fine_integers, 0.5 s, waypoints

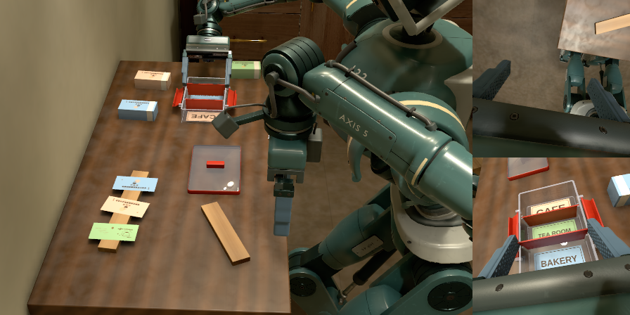R 442 -365 58, -4 81 -58, 100 5 0, 98. L 239 341 282, 0 0 -100, 0 -100 0, 110. Base. Camera 256 1009 849, 6 -80 -60, -100 -9 1
44154,-36550,5761,-16017,-16831,-8320,9802,23944,34094,28247,31410,13,14,11000,0,0,0

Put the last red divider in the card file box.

44150,-36554,5532,-16021,-16837,-8323,11000,23943,34093,28247,31408,10,16,11000,-10,-9,0
